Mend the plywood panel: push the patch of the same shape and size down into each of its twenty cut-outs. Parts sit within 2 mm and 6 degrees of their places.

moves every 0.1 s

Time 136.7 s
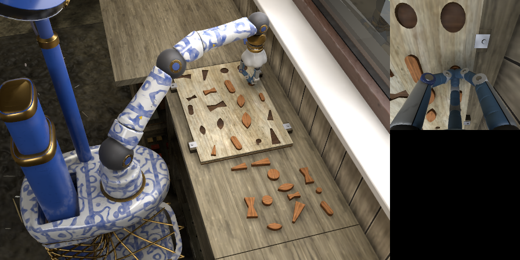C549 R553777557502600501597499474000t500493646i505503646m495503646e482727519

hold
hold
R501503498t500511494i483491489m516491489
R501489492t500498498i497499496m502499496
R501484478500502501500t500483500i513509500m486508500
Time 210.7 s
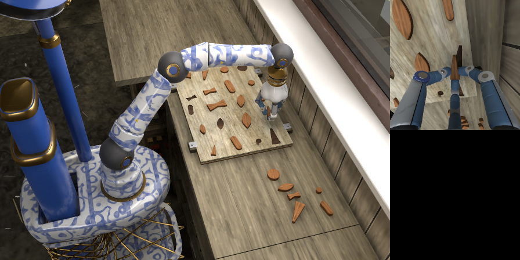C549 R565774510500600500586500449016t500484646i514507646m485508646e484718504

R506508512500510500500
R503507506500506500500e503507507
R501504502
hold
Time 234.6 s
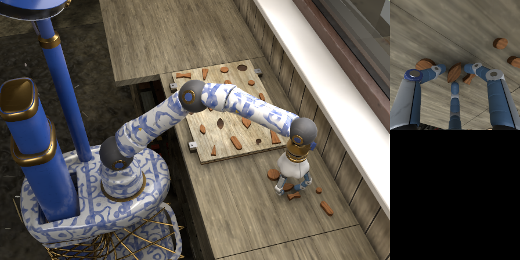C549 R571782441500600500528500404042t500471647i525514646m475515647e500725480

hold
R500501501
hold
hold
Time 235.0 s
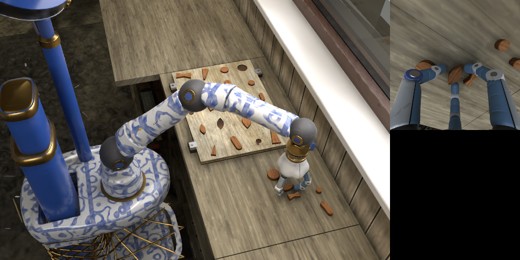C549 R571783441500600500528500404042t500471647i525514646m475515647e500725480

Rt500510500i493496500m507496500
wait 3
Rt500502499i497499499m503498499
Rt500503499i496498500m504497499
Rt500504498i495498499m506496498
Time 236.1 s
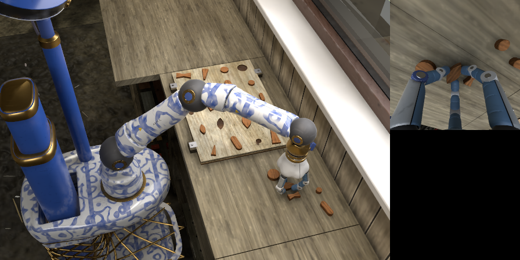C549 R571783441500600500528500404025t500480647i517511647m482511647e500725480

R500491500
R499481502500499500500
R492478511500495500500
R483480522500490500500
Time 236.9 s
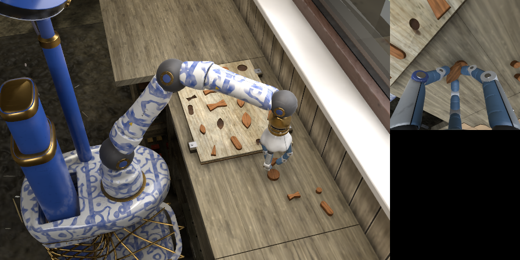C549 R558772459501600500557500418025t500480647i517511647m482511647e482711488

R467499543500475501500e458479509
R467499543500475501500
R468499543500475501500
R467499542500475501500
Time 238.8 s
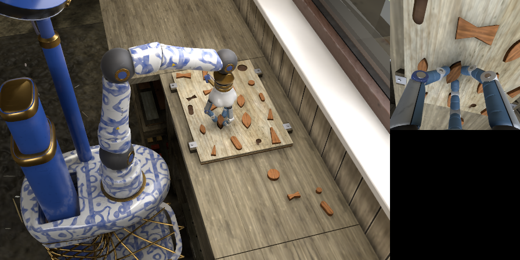C549 R522777506500600500600500506025t500480647i517511647m482511647e448696480

R500503500
R500505499
R500505499
R500504500
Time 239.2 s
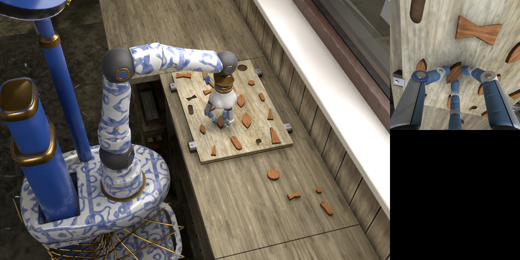C549 R522779506500600500600500506025t500480647i517511647m482511647e448697480

R500504500
R500504500
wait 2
R500501500t500501500i501500500m499500500
R500500500m499500500
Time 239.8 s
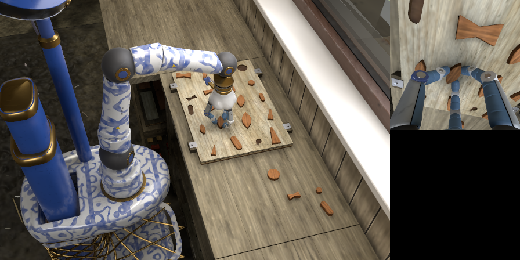C549 R522780506500600500600500506026t500479647i518512647m482512647e449697480

Rt500499500
Ri501500500m499500500
R500499500t500498500i501501500
R500497500t500497500i502501500m498501500
R500491500t500495500i505502500m496502500
R500486500i504501500
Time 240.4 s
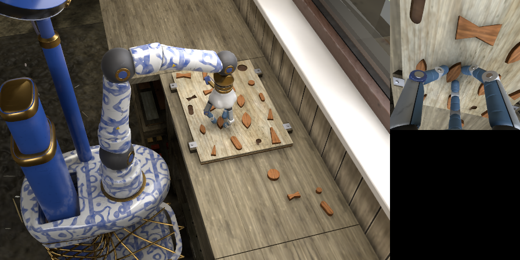C549 R522779506500600500600500506030t500477647i519512647m480512647e448696480

R500489500m498501500
Rt500500499
hold
Rm500499500
Rt500503500i496498500m503498500
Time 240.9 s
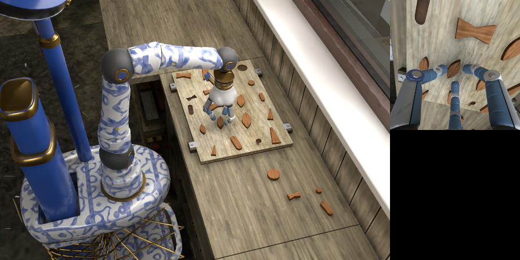C549 R522775506500600500600500506036t500474646i523513647m477514647e448696479

R500499500t500505500i495497499m505497499
R500498500i495497499
R499498500t500505500i495497500m505497500
Rt500505500i496497500
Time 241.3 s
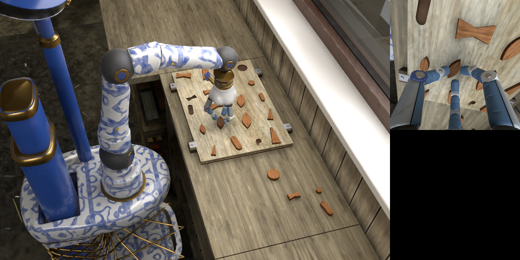C549 R522775506500600500600500506024t500480647i517510647m483510647e448696479

Rt500505500i496497500m504498500
Rt500505500i495497500m504497500
R500501499t500505500i495497500m504497500
Rt500505500i495497500m504497500
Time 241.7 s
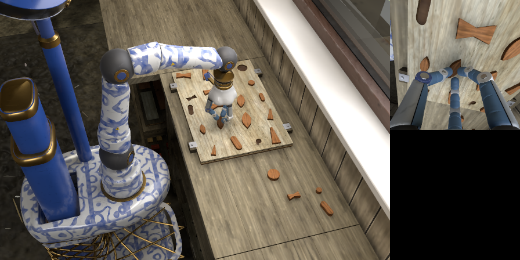C549 R522775506500600500600500506012t500487647i512506647m487507647e448696479

R500501500t500505500i495497500m505497500
Rt500505500i495497500m505497500
R500501500t500505500i495497500m505497500
R500502500t500505500i495497500m505497500
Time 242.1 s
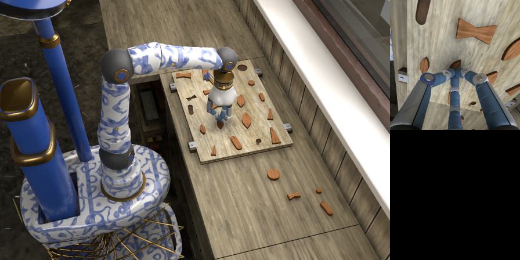C549 R522775506500600500600500506001t500492647i507504648m492504647e448696479

R500506500t500501499i497499498m502499499
R500510499t500505498i493496496m506497497
R500511499t500506497i493496496m507496496
R499513500t500508497i490494495m509495495
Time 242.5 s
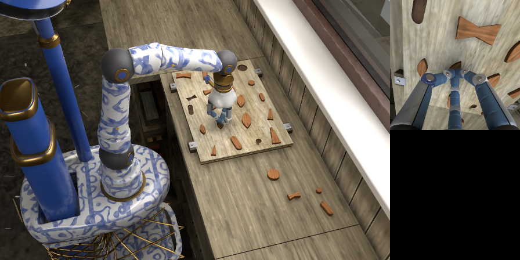C549 R522778506500600500600500506000t500493647i506503647m493504647e448696479

R499514500t500513493i484491490m516491490
R500517500t500516491i479487486m520488486
R500517499
hold
hold
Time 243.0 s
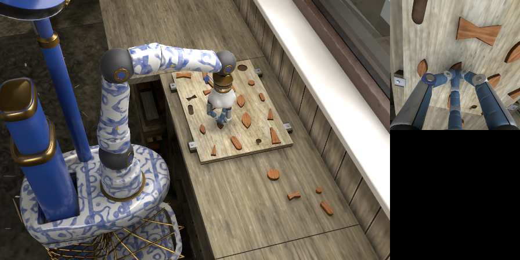C549 R522778506501600501600499506000t500494646i505504646m494504646e448696479

R502500497t500513493i483489488m517490489
R505486493t500502497i494496495m506496495
R512482482500499500500t500490499i507504499m493504499
R520486472500497500500t500487500i512507500m489507500
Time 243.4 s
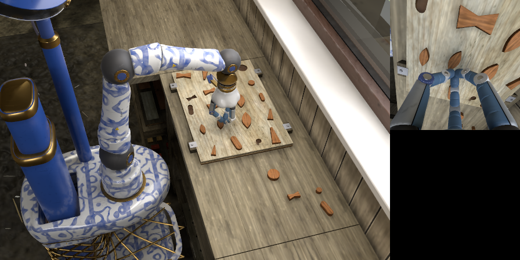C549 R526773500500600501600500507003t500489645i508504645m492504645e449697479

R526494465499496500500
R528497461499496499500e516505515
R528499460500496499500
R528500461500496500500
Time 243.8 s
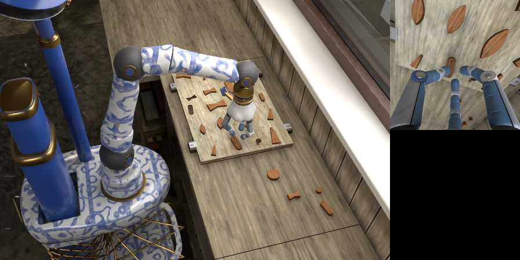C549 R537772483500600500599500513023t500480646i517510647m483510646e456699484

R529501460500497500500
R529501460500497499500
R528500460499496499500
R528500460499496499500
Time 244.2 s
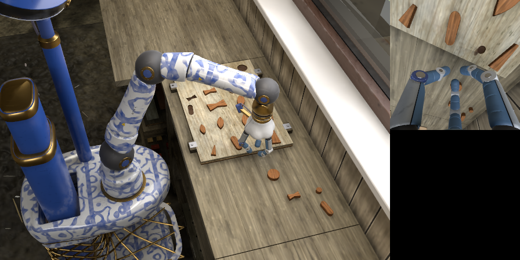C549 R550772466500600500598500519024t500480646i517510647m483510646e470704487

R528501460500496499500
R528501460500496500500
R528502460500496500500
R528503460500497499500e535523482
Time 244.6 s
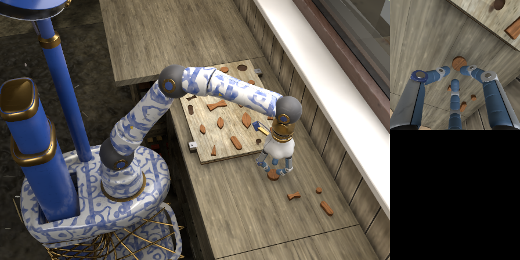C549 R562772448499600501597501524024t500480646i517510647m483510646e486712481

R526504461500497499500
R525507465500496499500
R520510472500496499500
R514512480500496499500
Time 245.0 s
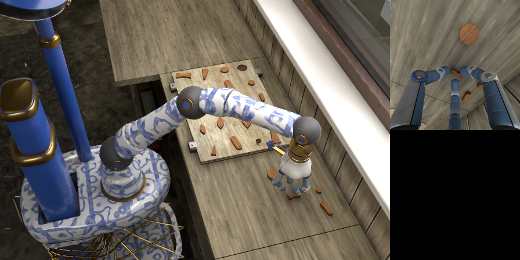C549 R572775435499600501596500529024t500480646i517510647m483510646e499723471

R507510489499497499500
R503508495499497499500
hold
R500501500
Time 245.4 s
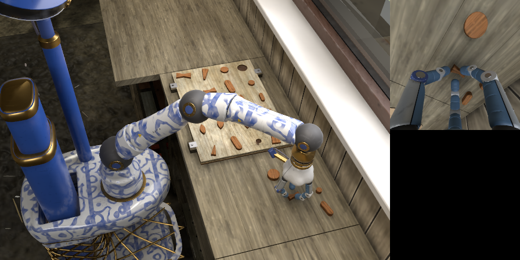C549 R573778432500600500594500533024t500480646i517510647m483510646e501725469

R500500500500500500500
R500500500
hold
hold
hold
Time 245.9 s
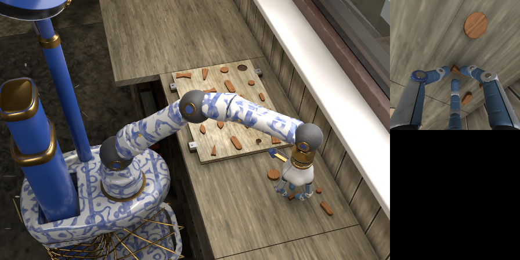C549 R573778432500600500594500533024t500480646i517510647m483510646e501725469

R499506500
R499512500
R500511500
R500507500500499500500
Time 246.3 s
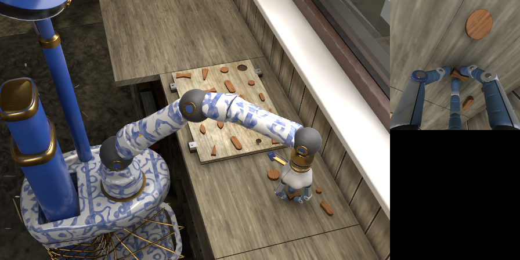C549 R573782432500600500594500533024t500480646i517510647m483510646e501725470

hold
hold
R500500500
hold
Rt500506500i493496500m507496500
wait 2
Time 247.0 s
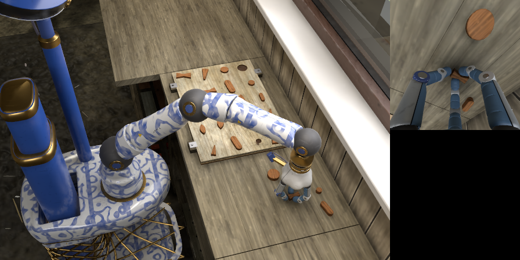C549 R573783432500600500594500534015t500484646i513508647m487508647e501725470

Rm503498500
Ri496498499m504498500
Rt500502500i494497498m505497499
Rt500503500i493496498m507496498
Rt500504500i492495497m508496497
Rt500505499i491495496m508496496
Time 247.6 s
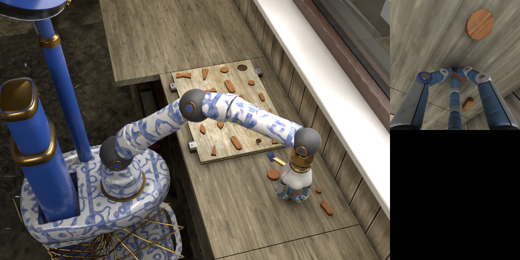C549 R573782432500600500594500534010t500486648i511506648m489506648e501725470

Rt500505497i490496494m509496494
hold
hold
hold
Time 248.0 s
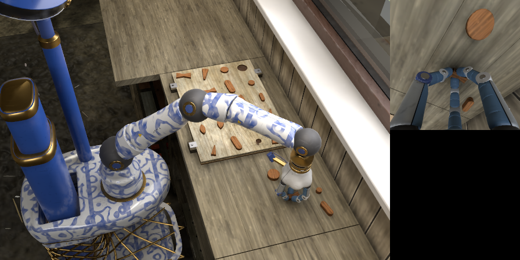C549 R573783432500600500594500534010t500486647i511506647m489506647e501725470

R500491500
R499481502
R491477511500499500500
R483480522500498500500
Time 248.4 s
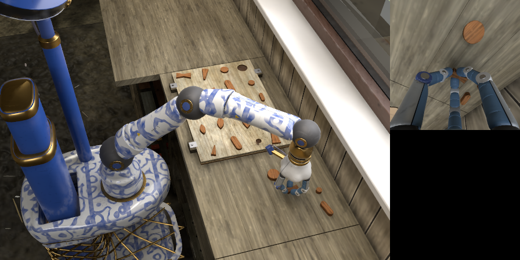C549 R571776434500600500594500534010t500486647i511506647m489506647e499723470

R475485533500498500500e472474527
R470491540500498500500
R467495543500498501500
R467497543500498501500
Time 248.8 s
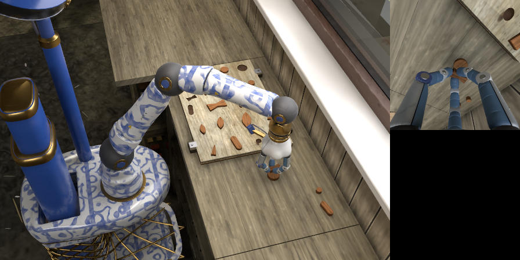C549 R557772453501600500593499538010t500486647i511506647m489506647e484710482

R467499544500498501500
R467499544500498501500
R467499543500498501500
R467499543500497501500
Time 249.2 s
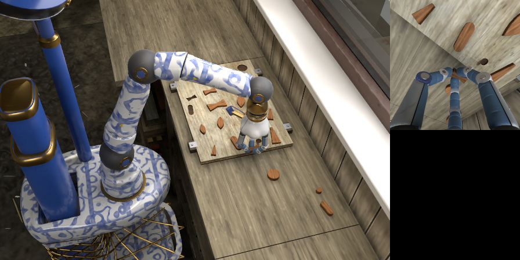C549 R543772472501600500591500541010t500486647i511506647m489506647e465701484

R466499543
R467499543500498501500
R467499543501497501500
R467499543
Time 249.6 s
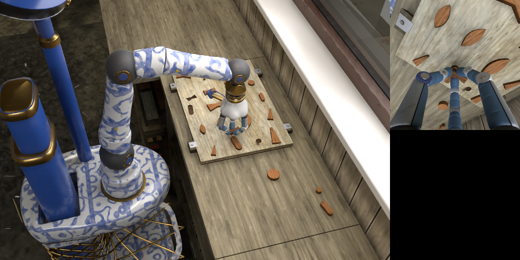C549 R529772491500600500590500545010t500486647i511506647m489506647e451697478

R467499543500498501500
R467500543500497501500
R467500543
R467499543501498501500
